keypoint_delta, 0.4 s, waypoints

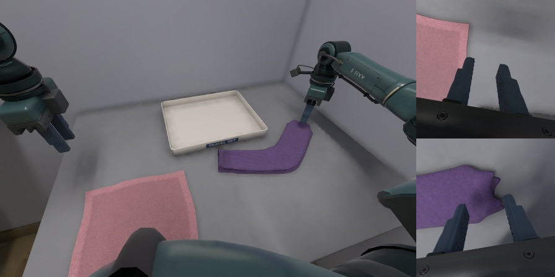R 344 397 515, -3 100 -8, 52 8 85, 44. L -314 284 281, 1 100 1, -25 -1 97, 29. Base. Head -17 45. Camera 1262, 0 70 71, 100 0 0

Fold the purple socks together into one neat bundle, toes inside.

R493529496501501501501500501 L500500500 B500500500 E500500
